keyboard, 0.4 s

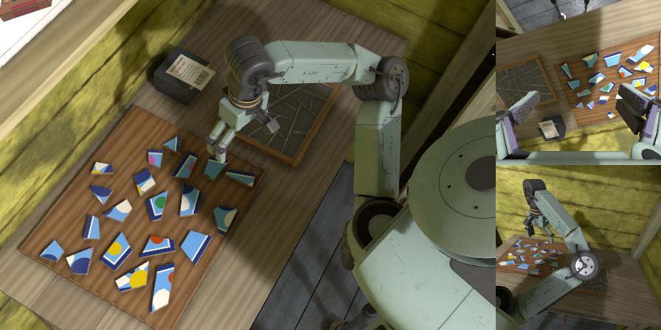R 65 969 602, 0 100 0, -71 0 -71, 120. Base. Camera 1267, 8 87 48, 100 -9 0

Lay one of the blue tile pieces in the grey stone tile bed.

B 13 49 0.0
